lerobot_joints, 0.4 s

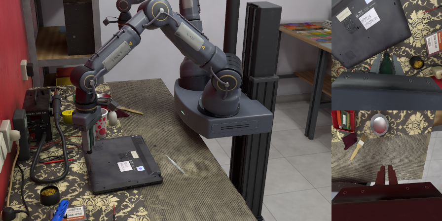R joints 0 3 -23 111 -20 59 -13, 341 -378 232, 0 0 -100, 0 -100 0, 8. L joints -18 54 -49 76 22 58 124, 562 306 126, 0 1 -100, 50 87 1, 26. Torso joints 498. Base. Camera 588 1452 747, -22 -89 -41, -97 23 1
{"right_j1.pos": -0.2, "right_j2.pos": 3.0, "right_j3.pos": -22.8, "right_j4.pos": 111.5, "right_j5.pos": -20.0, "right_j6.pos": 59.5, "right_j7.pos": -13.4, "right_grip.pos": 7, "left_j1.pos": -17.8, "left_j2.pos": 53.9, "left_j3.pos": -49.3, "left_j4.pos": 75.8, "left_j5.pos": 21.6, "left_j6.pos": 58.0, "left_j7.pos": 124.5, "left_grip.pos": 24, "t1.pos": 497.6, "forward.pos": 0.0, "left.pos": 0.0, "turn_left.pos": 0.0}

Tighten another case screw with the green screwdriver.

{"right_j1.pos": -0.3, "right_j2.pos": 3.0, "right_j3.pos": -22.7, "right_j4.pos": 111.4, "right_j5.pos": -20.0, "right_j6.pos": 59.6, "right_j7.pos": -13.4, "right_grip.pos": 8, "left_j1.pos": -11.4, "left_j2.pos": 50.1, "left_j3.pos": -36.9, "left_j4.pos": 75.0, "left_j5.pos": 9.6, "left_j6.pos": 56.4, "left_j7.pos": 79.6, "left_grip.pos": 0, "t1.pos": 497.2, "forward.pos": -0.1, "left.pos": 0.0, "turn_left.pos": 0.0}
